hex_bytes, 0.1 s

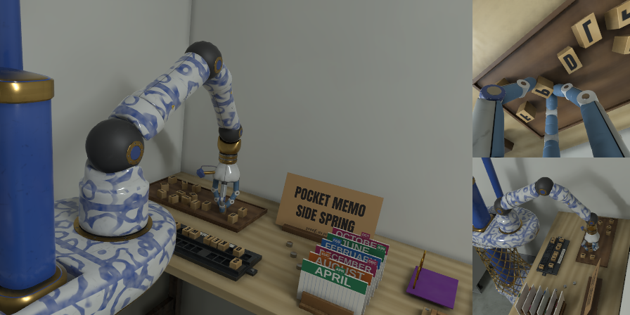R 17 577 1302, 1 100 1, 10 -1 99, 21, tips 0 -34 146, 9 6 147, -9 6 147. Base. Camera 611, 3 30 95, 99 -10 0

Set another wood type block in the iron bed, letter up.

800800800800800800F5C8008008008007F37FA800800800800800800
